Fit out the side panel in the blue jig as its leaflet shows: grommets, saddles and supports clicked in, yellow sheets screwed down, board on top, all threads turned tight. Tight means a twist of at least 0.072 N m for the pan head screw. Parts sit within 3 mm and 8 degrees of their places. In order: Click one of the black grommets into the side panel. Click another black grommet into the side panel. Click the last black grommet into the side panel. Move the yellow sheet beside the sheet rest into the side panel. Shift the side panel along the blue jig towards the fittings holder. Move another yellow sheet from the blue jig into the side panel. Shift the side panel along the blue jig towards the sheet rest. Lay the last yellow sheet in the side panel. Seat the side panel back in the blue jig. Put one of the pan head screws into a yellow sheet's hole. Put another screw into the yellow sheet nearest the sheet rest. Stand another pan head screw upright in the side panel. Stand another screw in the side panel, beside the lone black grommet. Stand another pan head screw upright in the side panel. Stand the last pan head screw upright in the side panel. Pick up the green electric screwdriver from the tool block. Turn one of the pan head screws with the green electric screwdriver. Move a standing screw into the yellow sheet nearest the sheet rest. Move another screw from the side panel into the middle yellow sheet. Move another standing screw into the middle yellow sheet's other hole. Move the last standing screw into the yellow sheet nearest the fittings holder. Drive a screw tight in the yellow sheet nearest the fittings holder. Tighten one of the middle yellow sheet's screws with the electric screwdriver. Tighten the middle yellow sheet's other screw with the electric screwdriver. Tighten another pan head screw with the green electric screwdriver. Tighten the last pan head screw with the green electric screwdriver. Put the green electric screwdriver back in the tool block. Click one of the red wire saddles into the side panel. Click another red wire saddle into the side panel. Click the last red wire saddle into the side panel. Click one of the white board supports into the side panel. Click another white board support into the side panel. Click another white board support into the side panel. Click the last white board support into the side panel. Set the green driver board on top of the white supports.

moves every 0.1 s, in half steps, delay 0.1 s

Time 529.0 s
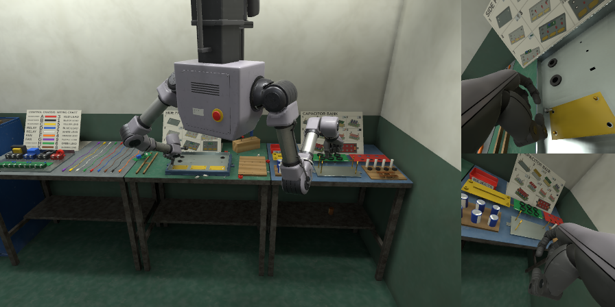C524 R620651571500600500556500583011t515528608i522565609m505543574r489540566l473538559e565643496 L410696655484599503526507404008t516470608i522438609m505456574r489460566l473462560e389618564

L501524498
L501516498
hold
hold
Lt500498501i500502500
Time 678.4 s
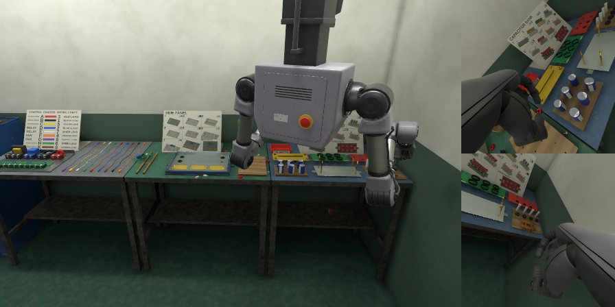C524 R692651549500600500556500583006t515532608i522562610m505543575r489540566l473537560e636643474 L564651636500600500444500417008t515470608i522437610m505457574r489460566l473463559e514643556

hold
hold
hold
hold
L493540504501484498500t500501500
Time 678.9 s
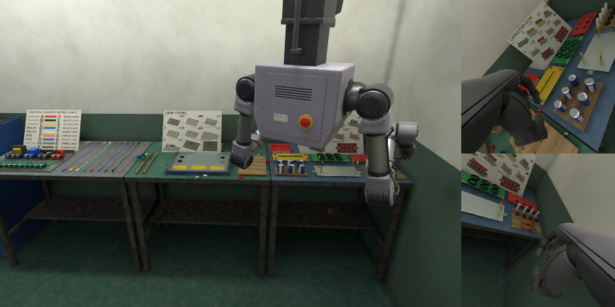C524 R692651550500600500556500583006t515532608i522562610m505543575r489540566l473537560e636643474 L563651636500600500444500417008t515470608i522437610m505457574r489460566l473463559e514643556

L485580511502468499500
L483594508502464499500
L485594511502462499500
L484596512504462499500
L484594512504462499500
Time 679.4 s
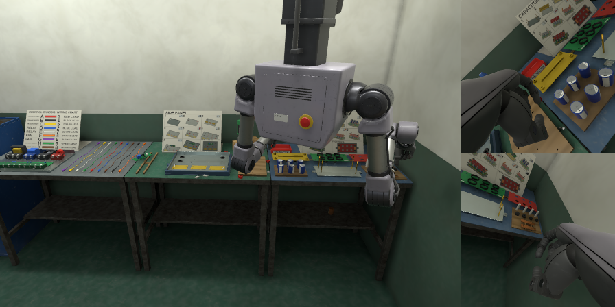C524 R692651550500600500556500583006t515532608i522562610m505543575r489540566l473537560e636643474 L560670639501600501468501405009t515471608i522437610m505457574r489460566l473463559e516645546

L483594510504462499500
L485592511504464499500
L488584507502472499500
L495568505502482499500
L498538501
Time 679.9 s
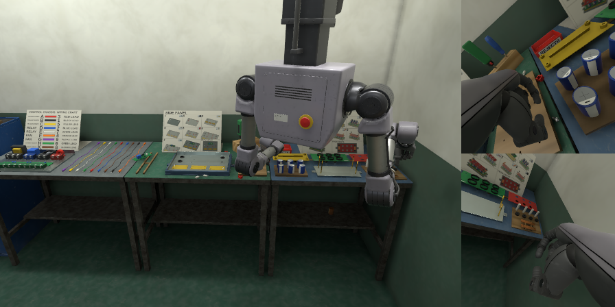C524 R692651550500600500556500583006t515532608i522562610m505543575r489540566l473537560e636643474 L556694642502600504500504400009t515471608i522437610m505457574r489460566l473463559e520645541

hold
hold
L500500500
L502504501
L509516498
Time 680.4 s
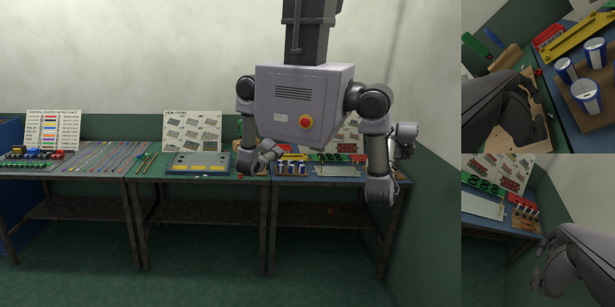C524 R692651550500600500556500583006t515532608i522562610m505543575r489540566l473537560e636643474 L555699642502600505503505400009t515471608i522437610m505457574r489460566l473463559e521645541

L513528497
L511536497
L504534499
L500526500502500501500
L498516499
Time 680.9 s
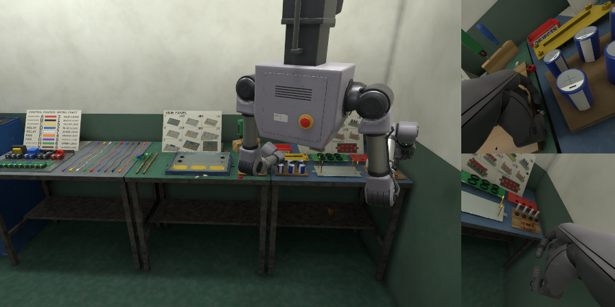C524 R692651550500600500556500583006t515532608i522562610m505543575r489540566l473537560e636643474 L557707641502600505503505400009t515471608i522437610m505457574r489460566l473463559e523645542

L501508498
hold
Lt500498501i500502500
Lt500495501i499505500
hold
Li500505500
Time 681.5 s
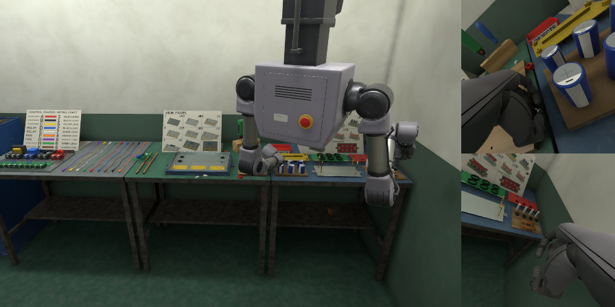C524 R692651550500600500556500583006t515532608i522562610m505543575r489540566l473537560e636643474 L557708641502600505503505400007t515470608i522439610m505457574r489460566l473463559e523645542

Li500505500
Li500505500
Lt501497501i500505500
Lt501496501i500505500
Lt501500500i500501499
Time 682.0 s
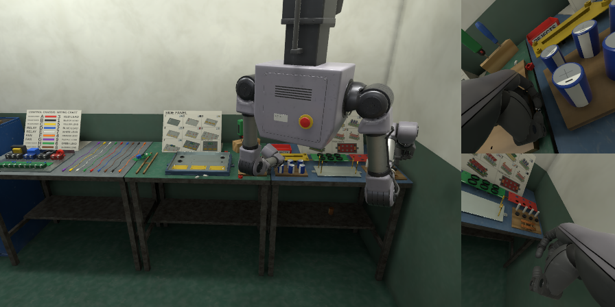C524 R692651550500600500556500583006t515532608i522562610m505543575r489540566l473537560e636643474 L557708641502600505503505400001t515467608i521446610m505457574r489460566l473463559e523645542

Lt501498499i500502498m500500499r500500499l500500499
Lt501496498i500504496m500500497r500500497l500500497
hold
Lt501495499i500504498m500500497r500500497l500500497
Lm500500497r500500497l500500498
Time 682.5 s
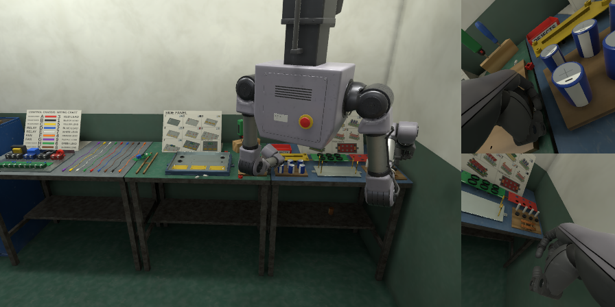C524 R692651550500600500556500583006t515532608i522562610m505543575r489540566l473537560e636643474 L557709641502600505503505400000t516465607i521451607m505457571r489460563l473463557e523645542

Li500502500m500500497l500500498
L500500500t500498500i500502500m500500497r500500497l500499498
L500492500t500498500m500500497l500499498
L500482500t500497500i500502500m500500497r500499497l500499498
L500468500t500498500i500501500m500500497
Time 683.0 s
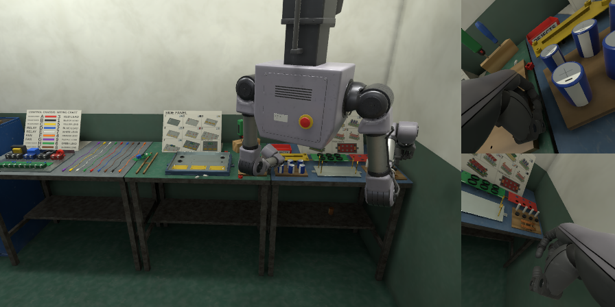C524 R692651550500600500556500583006t515532608i522562610m505543575r489540566l473537560e636643474 L557708641502600505503505400000t516462606i521453607m505456567r489460560l473462554e523645542

L500460500t500497500m500499498r500499499l500499499
L500474500t500496499i500502499r500499499
Li500503498m500499499r500499499l500499499
Lr500499499l500499499
L500500500
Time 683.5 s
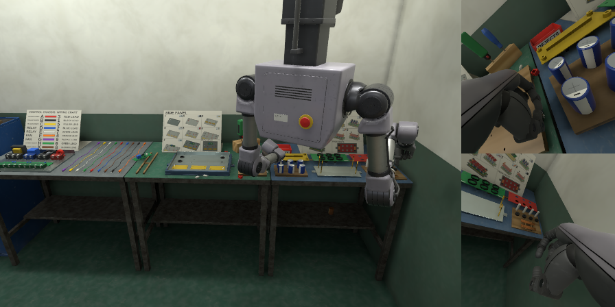C524 R692651550500600500556500583006t515532608i522562610m505543575r489540566l473537560e636643474 L557701641502600505503505400000t515461608i521452609m505455564r488458557l472461552e523645541

L498498501t501498499i500500499m500500501r500500501l500500501
L496496501t501503500i501493500m500501505r500501505l500501504
L495494503t501508501i501487501m500499507r500501505l500501504
L495494503t500509501i501487501m500501509r500501505l501502506
L495494503m500500506r500501505l500502505
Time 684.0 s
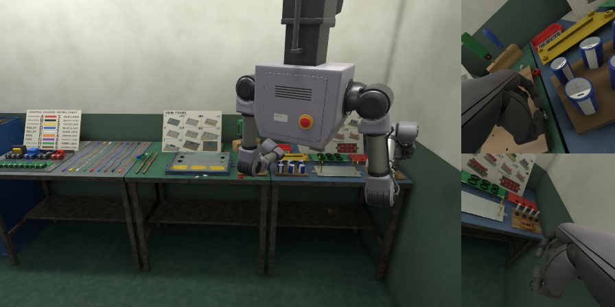C524 R692651550500600500556500583006t515532608i522562610m505543575r489540566l473537560e636643474 L557700642502600506503505400002t516466608i522442609m505455569r488459561l473461555e522645541

L493496502498500499500m500501504r500501505
Lr500501503
L498498501
L500498500
hold
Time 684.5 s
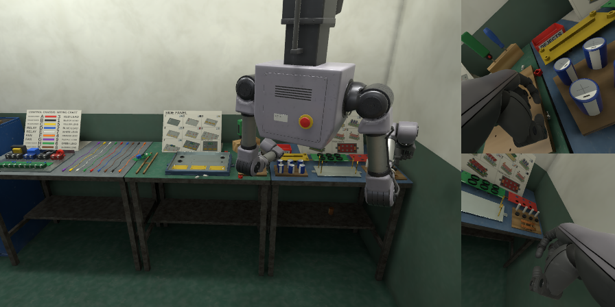C524 R692651550500600500556500583006t515532608i522562610m505543575r489540566l473537560e636643474 L555699642502600505503505400009t515470608i522437609m505456574r489460566l473463559e521645542

hold
L502506501500494508500t500501500i500499500
L504512501501486521500
L508516502503482528500i500499500
L507520504503482528500
L503524503501488521500
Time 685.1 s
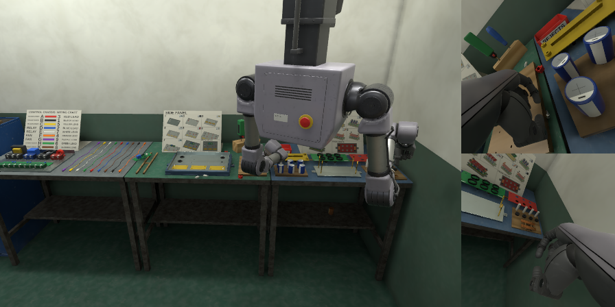C524 R692651550500600500556500583006t515532608i522562610m505543575r489540566l473537560e636643474 L555701642491600505509506401010t515471608i522436609m505456575r489460566l473463559e528645543

L502526501
L501524498
L499520498
L498514499
hold
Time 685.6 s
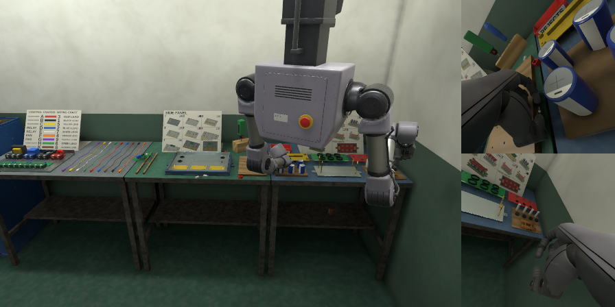C524 R692651550500600500556500583006t515532608i522562610m505543575r489540566l473537560e636643474 L556707642479598505515508402010t515471608i522436609m505456575r489460566l473463559e533644545

Lt501500501
Lt501498501i500502500
Lt501495501i500505500
hold
Li500505500
Li500505500
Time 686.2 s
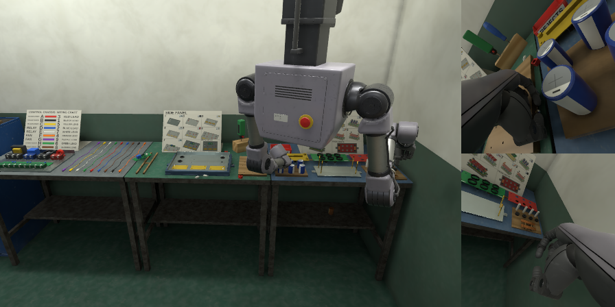C524 R692651550500600500556500583006t515532608i522562610m505543575r489540566l473537560e636643474 L556708642479598505515508401005t515469608i522440609m505456575r489460566l473463559e533644545

Li500505500
Lt501500500i500503500
Lt501499499i500502498m500500499r500500499
Lt501497499i500503498m500500497r500500497l500500498
hold
Lt501495499i500504498m500500497r500500497l500500497
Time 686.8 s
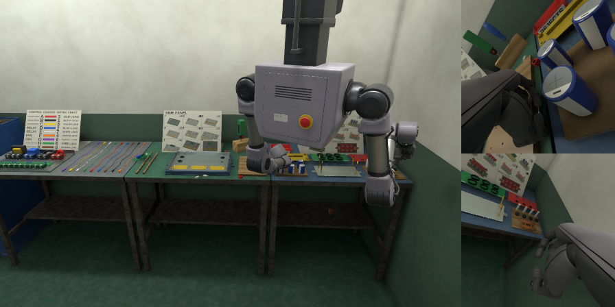C524 R692651550500600500556500583006t515532608i522562610m505543575r489540566l473537560e636643474 L556708643479598505515508402004t515469608i522443609m505456574r489460566l473463559e533644545

Lm500500497r500500497
Lm500500497l500500498
Lm500500497r500500497l500500498
hold
L498502499m500500497r500499498l500499498
L500494500
L500480500
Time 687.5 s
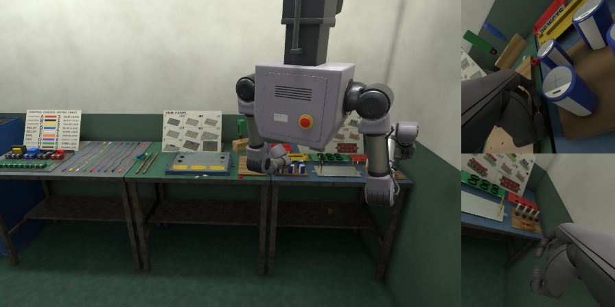C524 R692651550500600500556500583006t515532608i522562610m505543575r489540566l473537560e636643474 L556708642479598505515508402004t515469608i522443609m505456567r489460559l473463554e533644545

L500462500t501497499i500503498m500499499r500499499l500499499
L500460500i500503499m500499500r500499500l500499500
L500476500m500500501r500500501
Lm500501502l500500501
Lr500500502l500500501
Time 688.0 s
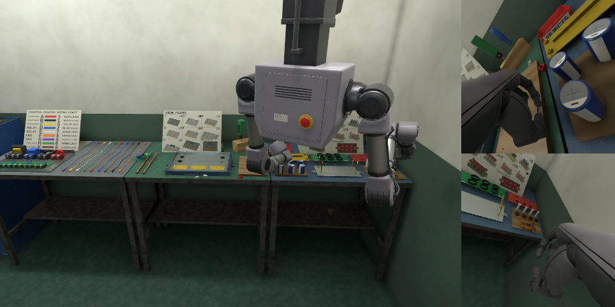C524 R692651550500600500556500583006t515532608i522562610m505543575r489540566l473537560e636643474 L556700643479598505515508402004t515469608i522443610m505456566r488458558l473461553e532645544

L500500500
L496496499500504500500
L482484499500518500500
L468478498500532500500
L462480496500538500500
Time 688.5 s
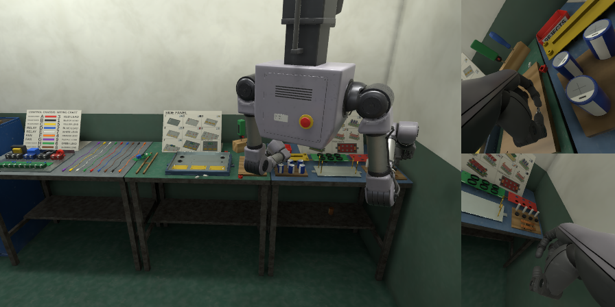C524 R692651550500600500556500583006t515532608i522562610m505543575r489540566l473537560e636643474 L554699642480598506509508401004t515469608i522443610m505457567r488458560l473461554e530645543

L462484496500538500500
L463488499500538500500m500500501
L463490499500538500500t500496499i499505497
L463494499500536500500m500499499r500500499
L463498499501536498500t501495499r500500498l500500499
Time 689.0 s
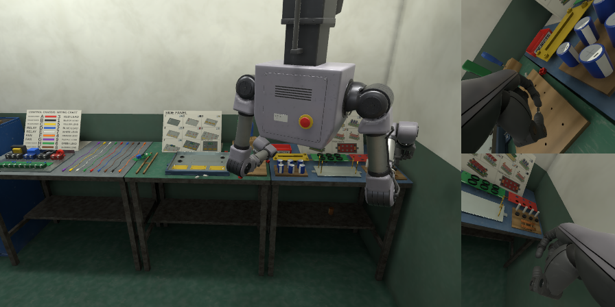C524 R692651550500600500556500583006t515532608i522562610m505543575r489540566l473537560e636643474 L544695642483598513473508404003t515469608i522443610m505457568r488458560l473461554e510644539

L464500497501538498500m500499498
L462502496500538500500m500500498r500500498
L461504498500538500500l500499499
L463508499498536499500
L463516499498536499500
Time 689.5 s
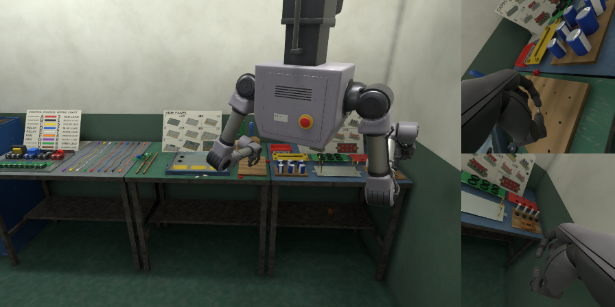C524 R692651550500600500556500583006t515532608i522562610m505543575r489540566l473537560e636643474 L533695641489598519438508422004t515469609i522443610m505456565r488458558l472460553e489638542

L467524500501532498500
L478532498501522498500
L490534499498510499500
L500528500t501497499i500504498
L502520501500500500500m500500501r500500501l500501501
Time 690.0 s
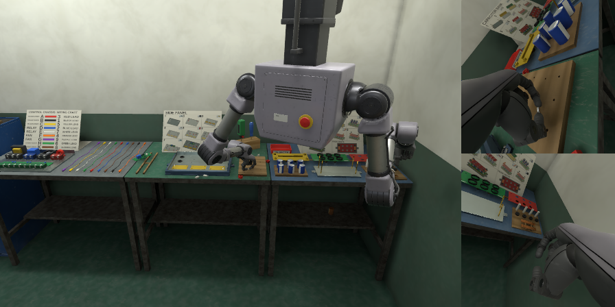C524 R692651550500600500556500583006t515532608i522562610m505543575r489540566l473537560e636643474 L527703641493598520423508436004t515469609i522443610m505456565r488458558l472460552e479633547

Lt500497499m500500502r500500502
Ll500501502
Lm500500502
hold
Lt501498500i500502499
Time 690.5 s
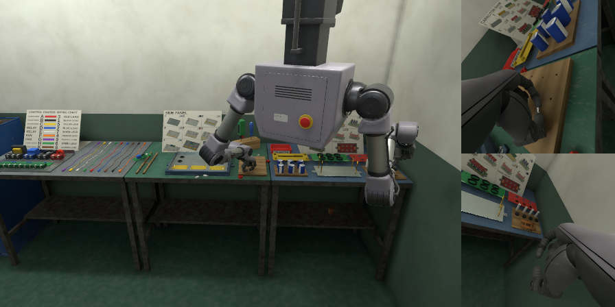C524 R692651550500600500556500583006t515532608i522562610m505543575r489540566l473537560e636643474 L527704641493598520423508436004t515469608i522443610m505456567r488458559l473461554e480633547

Lt500499500i500501500m500500499
Lt500501500i500499500l500500499
hold
Lt500502500i500498500
Lt500502500i500498500
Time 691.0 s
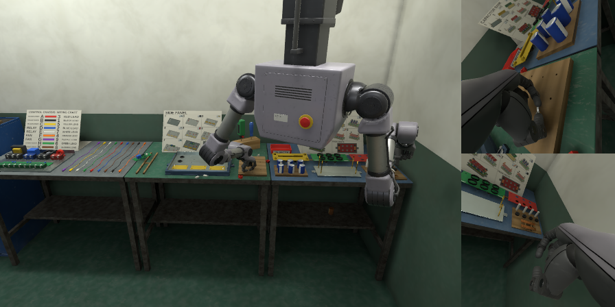C524 R692651550500600500556500583006t515532608i522562610m505543575r489540566l473537560e636643474 L527704641493598520423508436005t515469608i522443610m505456567r488458559l473461554e480633547

Lt500505500i500495500
Lt501507501i501492500m500500503r500501502l500501502
Lm500501505r500501504l500501504
Lt501504501i500497500m500500505r500501505l500501505
L498498499m500500504
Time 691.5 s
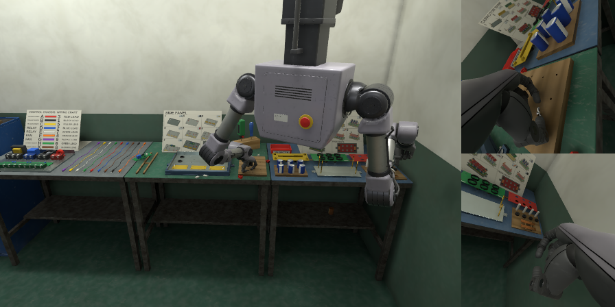C524 R692651550500600500556500583006t515532608i522562610m505543575r489540566l473537560e636643474 L527704641493598520423508436014t515475608i523434610m505457570r489459562l473462556e480633547

L498484499500502500500i500501500m500500503r500500503
L498472499t500500501l500500501
L499472502499500498500t500497500
L499480502499494496500t500496500
L500488500498482491500t500496499
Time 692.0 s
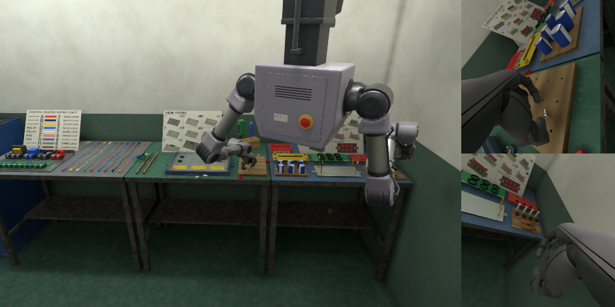C524 R692651550500600500556500583006t515532608i522562610m505543575r489540566l473537560e636643474 L527699641494598520423508436014t516475609i522435610m505457574r489459566l473463559e477631547

L499494498495470488500
L498496499495466488500
L500494500495466486500
L500496500495468486500
L498496499497468487500
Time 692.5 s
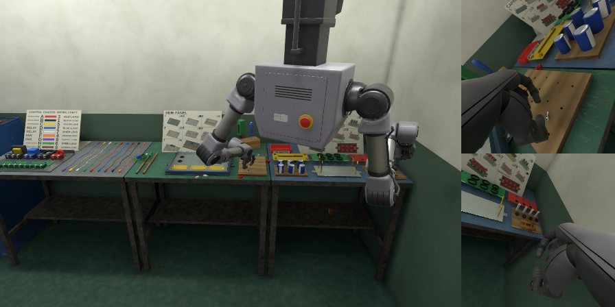C524 R692651550500600500556500583006t515532608i522562610m505543575r489540566l473537560e636643474 L527697641500599515443512419011t516472608i522435610m505457574r489459566l473463559e477632544

L497498497497466487500
L497498495495466486500
L497498495495466486500
L499500498495468488500
L497500497495468488500
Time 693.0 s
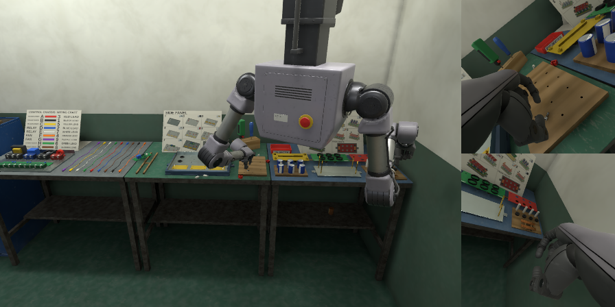C524 R692651550500600500556500583006t515532608i522562610m505543575r489540566l473537560e636643474 L526696640509599512476514404011t516472608i522435610m505457574r489459566l473463559e480634540

L497498497495468486500
L497500495495466486500
L497502495497466489500
L499502496497468489500
L499500498495468486500
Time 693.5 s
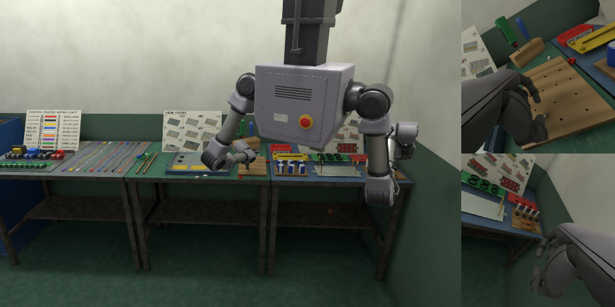C524 R692651550500600500556500583006t515532608i522562610m505543575r489540566l473537560e636643474 L526696639518598512509510401011t516472608i522435610m505457574r489459566l473463559e483636537

L497500497495468486500
L497500497495468488500
L499500496495466488500
L499500498495468486500
L499500498495468486500
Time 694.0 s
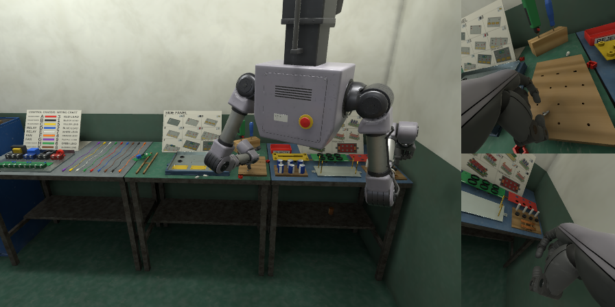C524 R692651550500600500556500583006t515532608i522562610m505543575r489540566l473537560e636643474 L526696638526595514541503409011t516472608i522435610m505457574r489459566l473463559e487637536

L499500498495466488500
L499500496495468488500
L499502496495468486500
L497502495495468486500
L499500496496472491500
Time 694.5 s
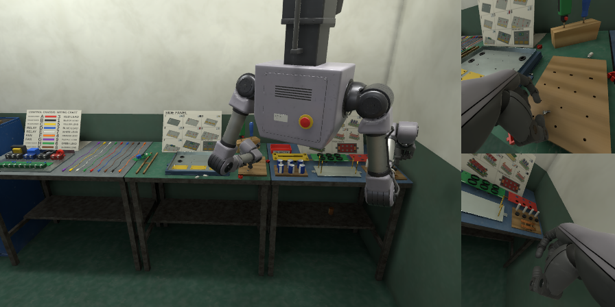C524 R692651550500600500556500583006t515532608i522562610m505543575r489540566l473537560e636643474 L525696637533593519564493424011t516472608i522435610m505457574r489459566l473463559e491639536

L501500498497484495500
L500500500
hold
L500500500500500500500
L501504504500502500500i500503500
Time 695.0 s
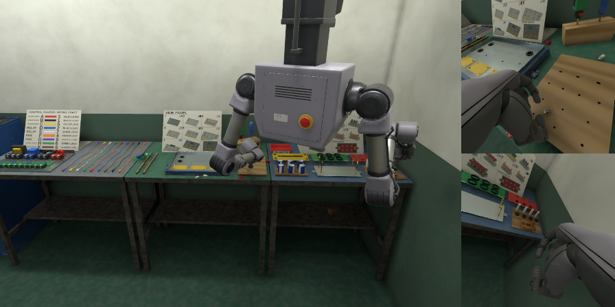C524 R692651550500600500556500583006t515532608i522562610m505543575r489540566l473537560e636643474 L525696637534591522574488433011t516472608i522435610m505457574r489459566l473463559e492640536

L501518513500506500500t500501500i500501500
L502530517500508500500t500498499i500503498m500500499r500500498l500500499
L501534513500506500500t500499500i500501500m500500501r500501500l500500501
L501530504i500501500l500500501
L500516500t500498500i500502500m500500499r500500499l500500499
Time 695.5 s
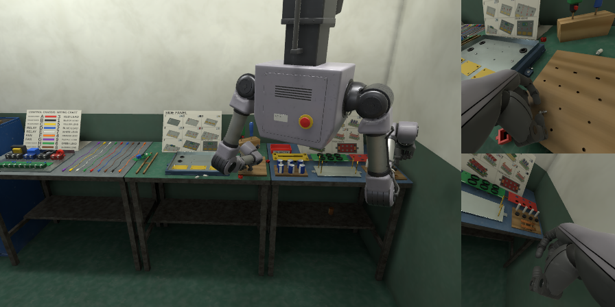C524 R692651550500600500556500583006t515532608i522562610m505543575r489540566l473537560e636643474 L526702640535591520570488430008t516471608i522438609m505457574r489460565l473463559e494640538

Lt500499500i500500501m500500499r500500501l500500499
Li500499500m500499500r500500501
Lt500499500m500500501r500500501l500500501
L501502498
L501506498
L501510498
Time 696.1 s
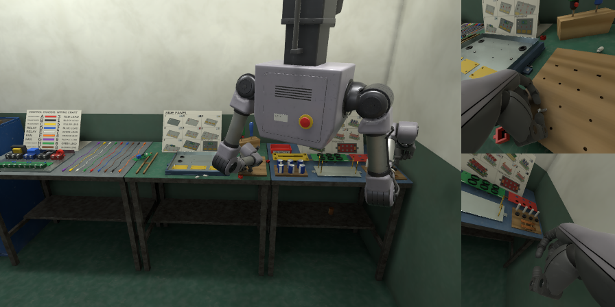C524 R692651550500600500556500583006t515532608i522562610m505543575r489540566l473537560e636643474 L526704640535591520570488430007t516469608i522438609m505456574r489460566l473463560e495641538

hold
L501504498i500500501
Li500499501
Lt500496500i500503501
Lt500495500
Li500504501
Lt500497500i500504500
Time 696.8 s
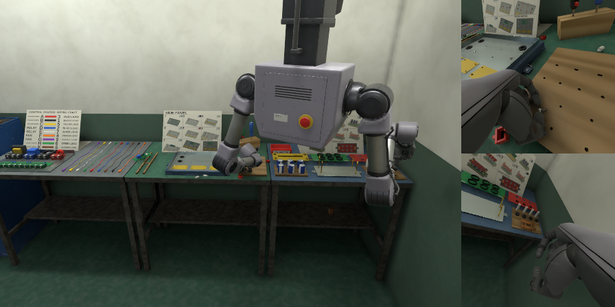C524 R692651550500600500556500583006t515532608i522562610m505543575r489540566l473537560e636643474 L525705640535591520570489430003t516466608i522440609m505456574r489460566l473462560e495641538

Li500504500
Lt500498500i500504500
Lt500497501i500504501
Lt500501500i500500501
Lt500499499i500501499m500500498r500500498l500500498
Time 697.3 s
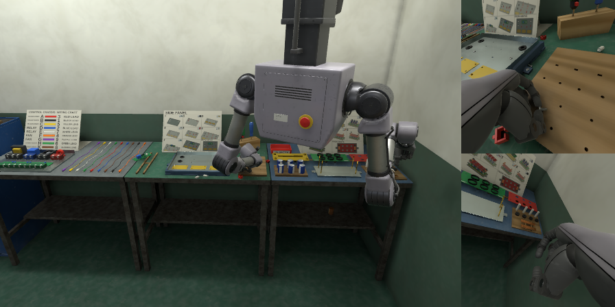C524 R692651550500600500556500583006t515532608i522562610m505543575r489540566l473537560e636643474 L526705640535591520570488430000t516463608i522444609m505456574r489460566l473462560e495641538

Lm500500497r500500497
Lt500497499i500503499m500500497r500500497l500500497
Lm500500497r500500497
Lm500500497r500500497l500500498
Lm500500497r500499498l500499498
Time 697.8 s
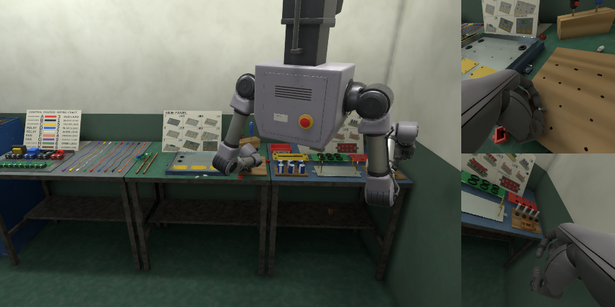C524 R692651550500600500556500583006t515532608i522562610m505543575r489540566l473537560e636643474 L526705640535591520570488430000t516463608i522444609m505456571r489460563l473462557e495641538

hold
L501498498
L500488500
L499470502r500500499
L499458502
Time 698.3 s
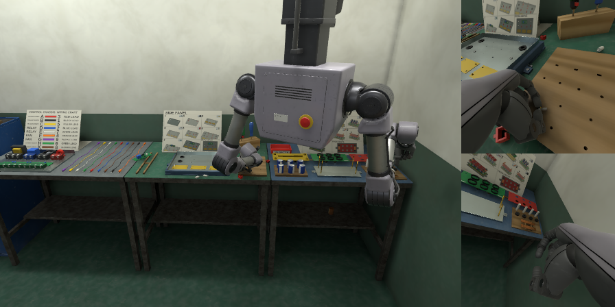C524 R692651550500600500556500583006t515532608i522562610m505543575r489540566l473537560e636643474 L526704640535591520570488430000t515463608i522445609m505456568r489459561l473462555e495641538

L500466500t501498499
hold
hold
hold
L464484518495506513500
